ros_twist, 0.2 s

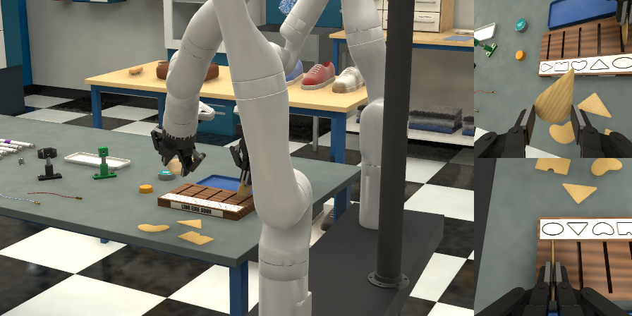R 334 -112 79, 4 50 -87, 100 -8 0, 3. L 432 65 151, 38 -50 -78, -91 -2 -42, 44. Camera -437 1580 672, 41 -87 -28, -91 -42 -1

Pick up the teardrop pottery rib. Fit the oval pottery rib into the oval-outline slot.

right_twist: {linear: {x: 0.001, y: 0.000, z: -0.026}, angular: {x: 0.00, y: 0.00, z: 0.00}}
right_gripper: {position: 0.000}
left_twist: {linear: {x: 0.000, y: 0.000, z: 0.000}, angular: {x: 0.00, y: 0.00, z: 0.00}}
left_gripper: {position: 0.040}
